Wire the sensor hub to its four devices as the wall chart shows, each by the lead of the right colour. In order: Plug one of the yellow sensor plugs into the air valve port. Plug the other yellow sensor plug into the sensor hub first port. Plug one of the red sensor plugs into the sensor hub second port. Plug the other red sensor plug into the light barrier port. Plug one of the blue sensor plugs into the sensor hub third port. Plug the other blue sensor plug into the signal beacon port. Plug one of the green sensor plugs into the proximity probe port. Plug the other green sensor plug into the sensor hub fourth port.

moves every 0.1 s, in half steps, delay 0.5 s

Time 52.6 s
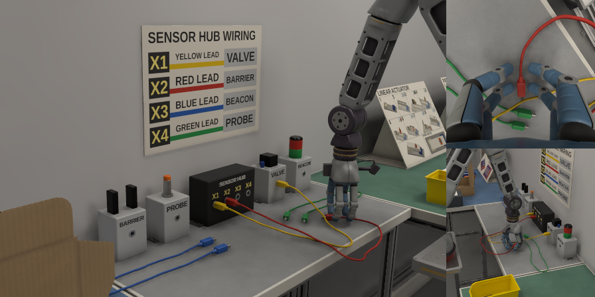C514 R579619574500600500504500400020t519483646i518519646m482519646r482481646e608470550

Rt500504501i500496501m500501500r500499500
Rt500504501i500496501m500501500r500499500
Rt500504500i500496500
Rt500505500i500494500
Rt500506500i500494500
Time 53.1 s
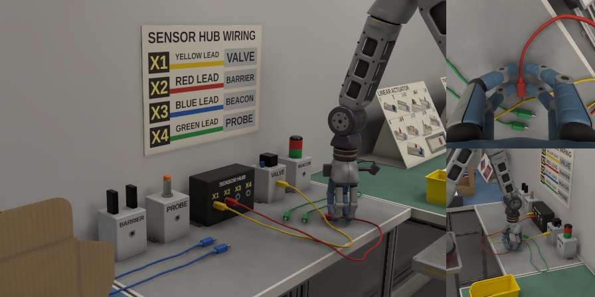C514 R579619574500600500504500400010t519488646i518514646m482514647r482485647e608470550

hold
Rt500506499i500491499
Rt500508496i500489495m500492497r500508497
Rt500518491i500475487m500479491r500521491
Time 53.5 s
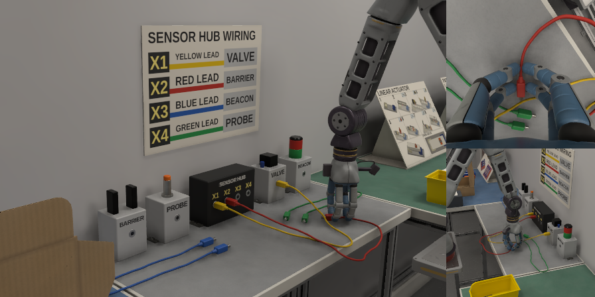C514 R579619574500600500504500400001t519493647i518510647m482515647r482485647e608470550

Rt500527483i500464476m500467482r500532482
Rt500528482i500461473m500465479r500534480
Rm500466480
Rt500525484i500463475
